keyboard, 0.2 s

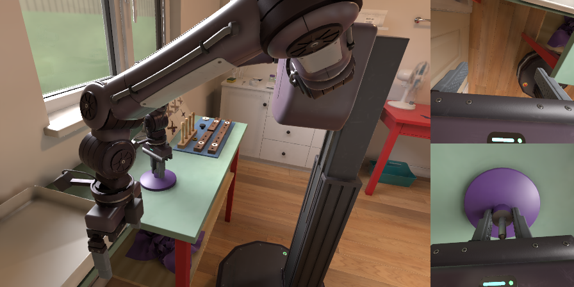R -179 529 781, 0 100 0, -77 0 64, 31. L -157 413 348, 0 100 0, 16 0 99, 110. Base. Camera 568, 3 45 89, 100 -7 0

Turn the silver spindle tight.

R> e22 x31
